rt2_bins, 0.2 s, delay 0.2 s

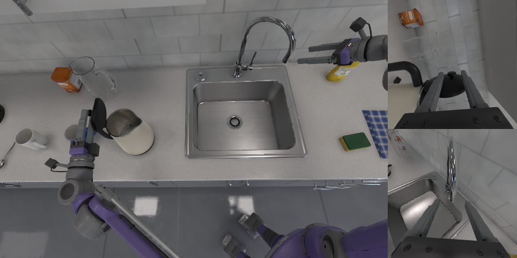R 453 -577 278, 77 2 -64, 2 -100 0, 64. L 829 123 278, 77 -64 -1, -7 -9 99, 44. Camera 368 48 809, 31 -24 -92, -71 -70 -5

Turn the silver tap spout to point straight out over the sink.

0 146 127 113 128 128 128 51 109 150 133 128 128 128 116
